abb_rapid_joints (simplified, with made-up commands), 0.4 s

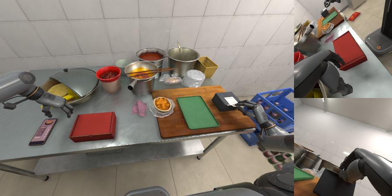R joints 29 78 -103 55 85 91 36, 481 -621 110, 85 35 -39, 42 0 91, 0, tips 17 41 122, 24 54 124, 6 54 124, -13 42 57. L joints 48 85 -52 94 112 -72 -66, 532 398 146, -3 25 -97, -13 96 25, 66, tips 17 -5 124, 27 -88 125, 6 -88 125, -13 -40 67. Torso joints 671. Base. Head -8 46. Camera 130 -12 627, 69 -10 -72, -14 -99 0
T_ROB_R: MoveAbsJ [29.5,77.9,-102.9,55.2,84.8,90.6,35.9], v10, fine, tool0;
T_ROB_R: g_MoveTo 0.0;
T_ROB_R: Set_thumb [16.9,41.5,122.4];
T_ROB_R: Set_index [24.1,53.6,124.3];
T_ROB_R: Set_middle [5.6,54.3,123.6];
T_ROB_R: Set_ring [-13.5,42.2,57.1];
T_ROB_L: MoveAbsJ [47.8,84.8,-52.4,94.5,111.7,-72.3,-66.0], v10, fine, tool0;
T_ROB_L: g_MoveTo 66.2;
T_ROB_L: Set_thumb [16.8,-5.1,123.6];
T_ROB_L: Set_index [27.3,-87.7,125.1];
T_ROB_L: Set_middle [5.6,-88.0,124.5];
T_ROB_L: Set_ring [-13.1,-40.0,66.6];
Set_torso [671.1];
Set_base [0.0,0.0,0.0];
Set_head [-7.9,46.0];

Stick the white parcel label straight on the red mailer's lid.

T_ROB_R: MoveAbsJ [35.8,94.8,-105.5,77.9,82.4,87.1,31.0], v300, fine, tool0;
T_ROB_R: Set_thumb [19.2,50.5,119.4];
T_ROB_R: Set_index [23.1,46.5,121.3];
T_ROB_R: Set_middle [5.6,49.8,121.5];
T_ROB_R: Set_ring [-13.5,43.2,56.1];
T_ROB_L: MoveAbsJ [47.9,84.8,-52.3,94.5,111.7,-72.4,-65.9], v10, fine, tool0;
T_ROB_L: g_MoveTo 66.0;
T_ROB_L: Set_thumb [16.4,-5.6,123.6];
T_ROB_L: Set_index [27.2,-87.6,125.2];
T_ROB_L: Set_middle [5.6,-87.3,124.3];
T_ROB_L: Set_ring [-13.2,-40.0,66.7];
Set_torso [669.8];
